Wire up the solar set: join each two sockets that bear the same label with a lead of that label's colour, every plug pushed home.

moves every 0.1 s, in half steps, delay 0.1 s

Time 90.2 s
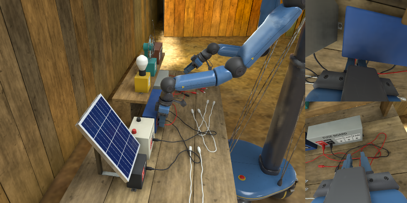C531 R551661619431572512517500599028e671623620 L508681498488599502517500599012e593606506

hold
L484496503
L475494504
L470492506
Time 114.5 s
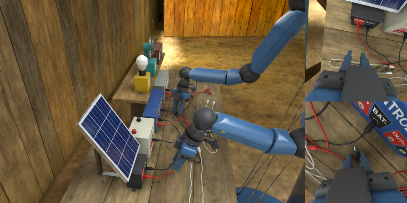C531 R532688536483597483431501572028e613616513 L518662410465594506517500599028e616622394

R500504500
hold
R502500501500500500472
hold
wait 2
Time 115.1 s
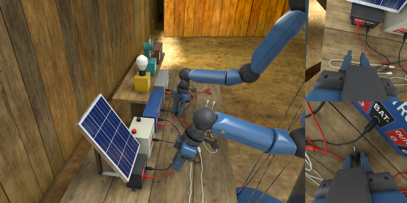C531 R532690536483597483431500572028e613616513 L518662410465594506517500599028e616622394

hold
hold
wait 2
R500480500502504501500
R498462499502508501500
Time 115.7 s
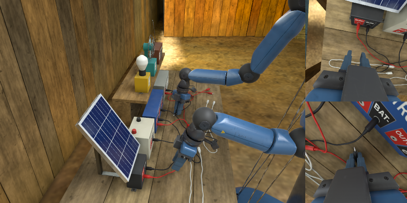C531 R532690536483597483431501572012e613616513 L518662410465594506517500599028e616622394

R498462499500522500500
R496468500500538500500
R494472500500546500500
R493476502500546500500
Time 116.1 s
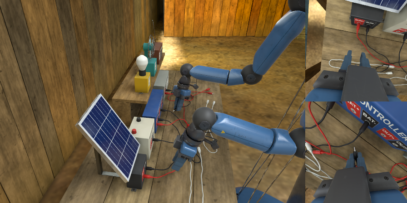C531 R531682536480597487445500583012e616617511 L518662410465594506517500599028e616622394

R489478500499546502500
R485480499500548500500
R482484498500548500500
R479488499500546500500
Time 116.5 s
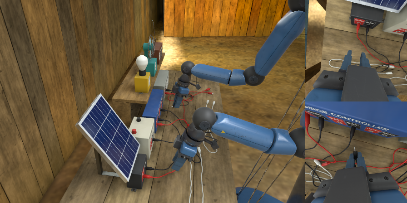C531 R529677536476597495478500598012e617618509 L518662410465594506517500599028e616622394

R478490496500542500500
R480494497500534500500
R484498496500524500500
R490498498500514500500
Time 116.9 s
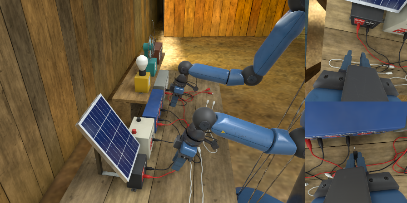C531 R524675535476597503510499600012e614617509 L518662410465594506517500599028e616622394

R494498500500506500500
hold
hold
hold
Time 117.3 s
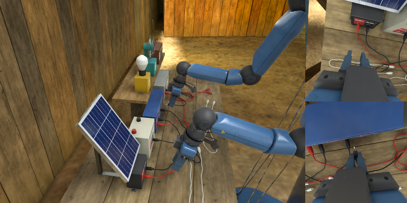C531 R523675535477597504516499599012e613617509 L518662410465594506517500599028e616622394

hold
R502506518499500502500
R503512537
R504516548499500504500
R503520555
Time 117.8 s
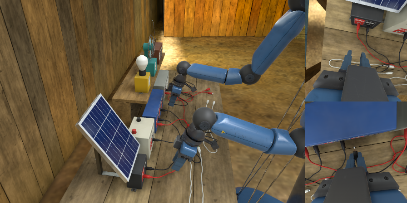C531 R523677540475597504516500599012e613616510 L518662410465594506517500599028e616622394

R503520556501502503500
R500516551503502503500
R493510536501500503500
R484504520
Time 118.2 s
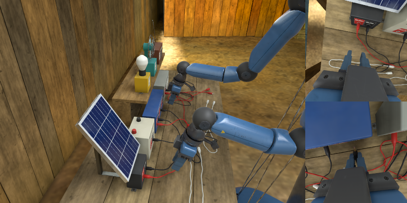C531 R523681552473596504517500599012e611615515 L518662410465594506517500599028e616622394

R481500510
R482500504
R480500503
R482498504
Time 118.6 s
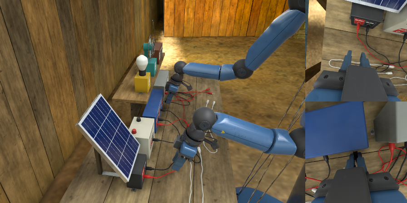C531 R519682554473596504517500599012e606612517 L518662410465594506517500599028e616622394

R487498501
hold
R493498502501500503500
hold
R491498501
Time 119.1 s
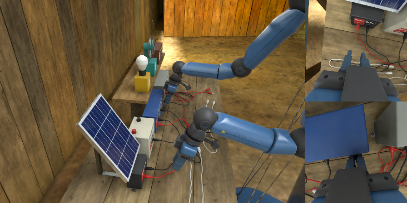C531 R518682554474596504517500599012e604611518 L518662410465594506517500599028e616622394

R484496503
R475494504
R467492507
R461490507
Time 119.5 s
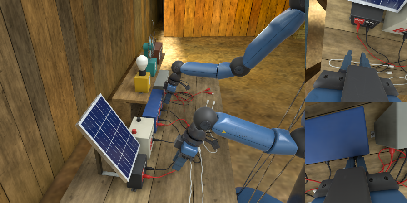C531 R517681555475597504517500599012e602610519 L518662410465594506517500599028e616622394

R466492506
R472494507
R488496504
R502498501
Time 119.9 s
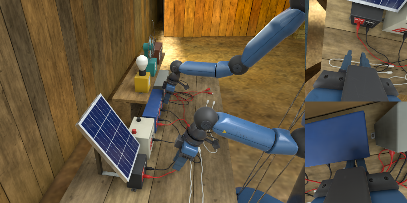C531 R516681555476597504517500599012e600608520 L519662410465594506517500599028e616622394

R505498498
hold
hold
hold
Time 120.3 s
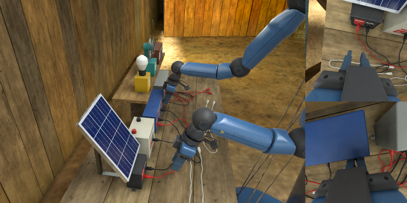C531 R516682555474596505517500599012e603611518 L517662410465594506517500599028e616622394

R503498499500500500500 B500500500
R503498499
hold
hold
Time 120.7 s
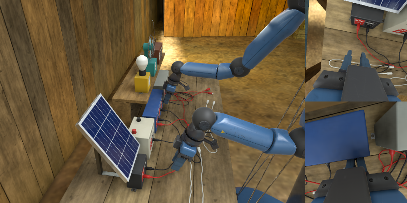C531 R516682555473596505517500599012e603611518 L518662410465594506517500599028e616622394

hold
hold
hold
hold
R502498501500500500516
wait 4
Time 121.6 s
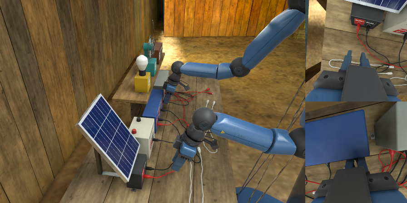C531 R516682555474596505517500599023e603611518 L518662410465594506517500599028e616622394

hold
hold
R503484497
R510458495499500502500
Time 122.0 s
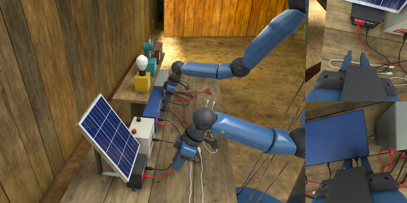C531 R517681555474596505517500599028e603611518 L518662410465594506517500599028e616622394

R519444484499490502500
R527444467500474500500
R529456457500460500500
R526472452499450502500
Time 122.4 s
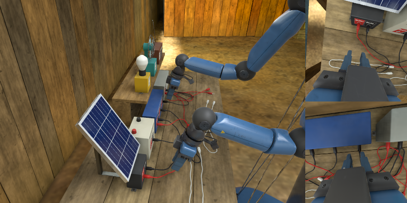C531 R521669550472596501504500600028e609614515 L518662410465594506517500599028e616622394

R522486451499446502500
R521494454500448500500
R520496456498448499500
R520498456498446499500
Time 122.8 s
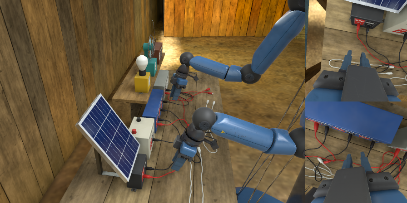C531 R526667539473596490464500593028e614617512 L518662410465594506517500599028e616622394

R522498459499446502500
R521500461499448502500
R521502461498448499500
R520500463498448499500
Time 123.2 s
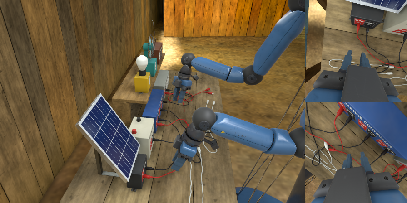C531 R531666530479596479430500571028e616618511 L518662410465594506517500599028e616622394

R518500462499448502500
R521502461499448502500
R523504462498446499500
R523504462498446499500
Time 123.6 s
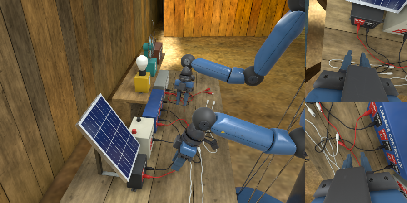C531 R536667522489595472407500537028e617618509 L518662410465594506517500599028e616622394

R522504459500448500500
R523508460500448500500
R523512460498448499500
R526518458498448499500
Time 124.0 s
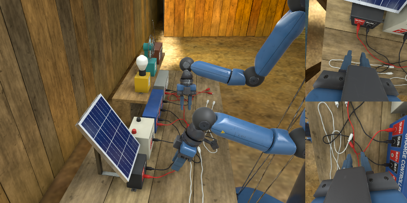C531 R541669513501595470400500496028e616618507 L518662410465594506517500599028e616622394

R521526465498452499500
R515534476498460499500
R509532488500476500500
R503526497500490500500
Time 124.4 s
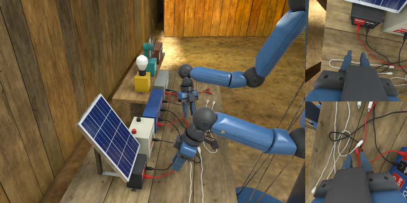C531 R545675506512595471407501464028e616618505 L518662410465594506517500599028e616622394

R500516500
hold
hold
hold
hold
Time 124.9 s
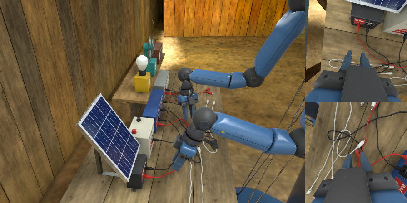C531 R545678506513595471408501461028e616618505 L518662410465594506517500599028e616622394

R498516506501502503491
R494532511501504503500
R495538509
R495538507
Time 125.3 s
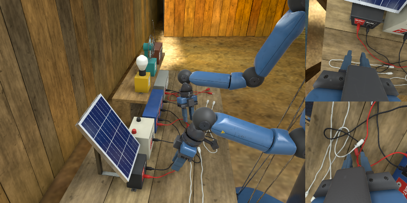C531 R544683507511595471407500463028e615618506 L518662410465594506517500599028e616622394

R499530504
R499520502
R500510500
R501502498
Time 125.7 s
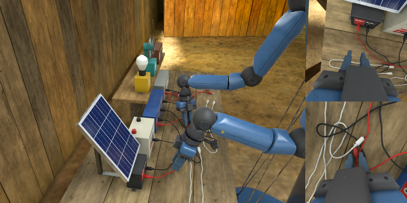C531 R544689508511595471407500463019e614617506 L518662410465594506517500599028e616622394

R505500491
R508500484
R505500487
hold
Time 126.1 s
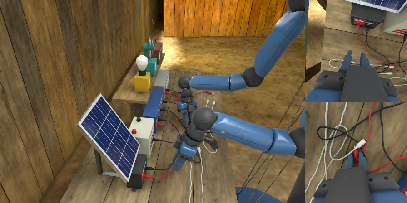C531 R545689506511595471407500463019e615618505 L518662410465594506517500599028e616622394

hold
R500498500500500500481
hold
R500500500
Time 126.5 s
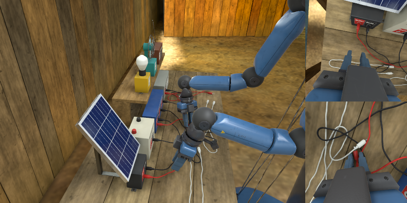C531 R545689505511595471407500463019e615618505 L518662410465594506517500599028e616622394

hold
hold
hold
R499500502
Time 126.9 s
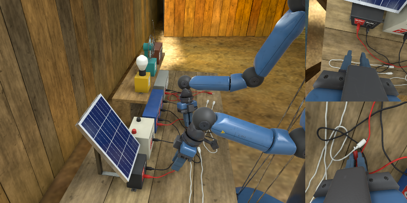C531 R545689505511595471407500463012e615618505 L518662410465594506517500599028e616622394

R495500513
R491498524
R492498523
R495500513
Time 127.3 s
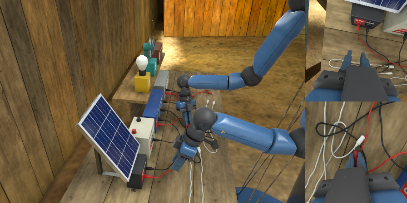C531 R543689509511595471407500463012e613617506 L518662410465594506517500599028e616622394

R497500508
hold
hold
hold
hold
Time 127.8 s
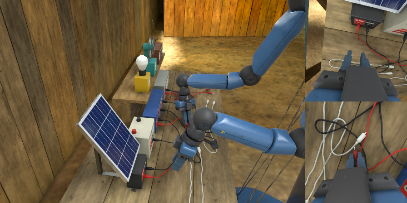C531 R543689510511595471407500463012e612617507 L518662410465594506517500599028e616622394

R496480511
R492458521500504500500
R493438514501522498500
R495430502501540498500
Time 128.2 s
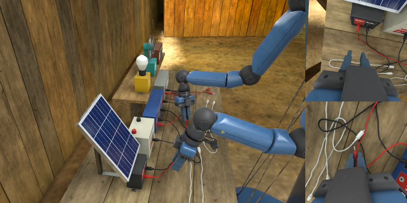C531 R542683513510595471406500467012e612616508 L518662410465594506517500599028e616622394

R490438488500548500500
R484452473500552500500
R480466463500552500500
R478478456500552500500
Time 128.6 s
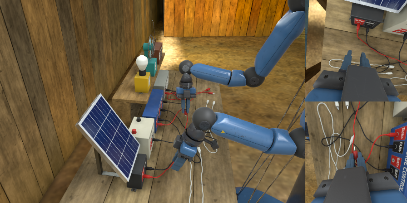C531 R539670509499595470400500504012e616618506 L518662410465594506517500599028e616622394

R476488455498554499500
R478494456498554499500
R479498458500552500500
R479500460499552502500
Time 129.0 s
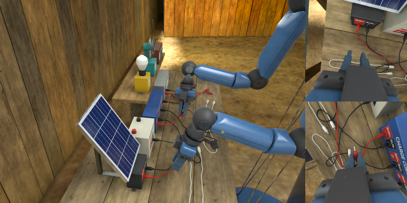C531 R534668499487595473410501544012e620619503 L518662410465594506517500599028e616622394

R479502458499554502500
R479504458500554500500
R479504460500552500500
R479504460498552499500
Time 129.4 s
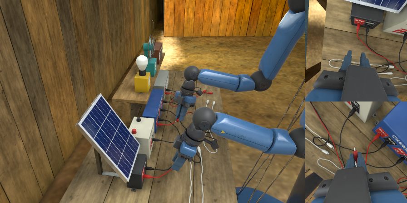C531 R529668490477595480435500576012e622620500 L518662410465594506517500599028e616622394

R479504458498554499500
R479504458499554502500
R478504456499552502500
R476504455500552500500
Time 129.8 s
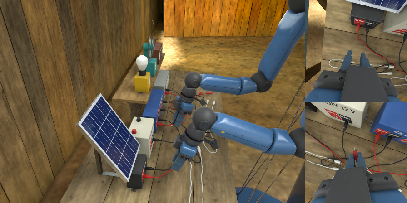C531 R524670481471595491471500596012e621620496 L518662410465594506517500599028e616622394

R473506452500554500500
R469510450500552500500
R462514454498538499500
R459516461498524499500
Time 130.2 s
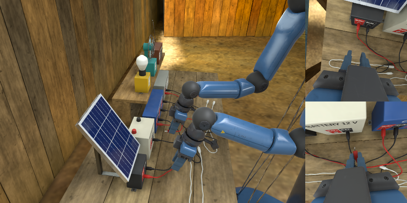C531 R518672470470595503509500600012e614617491 L518662410465594506517500599028e616622394

R467514479500512500500
R480510497
R492504504
hold
